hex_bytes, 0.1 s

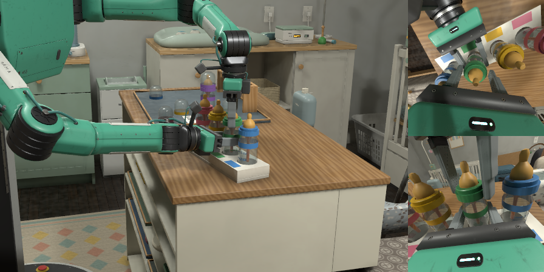R 89 469 1476, 88 14 46, 46 0 -89, 50. L 84 414 1475, 0 100 0, 13 0 99, 62. Base. Camera 1385, 0 30 95, 100 -1 0

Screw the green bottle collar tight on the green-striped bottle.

800800800800800800A0880080080080080256F6EF800800800
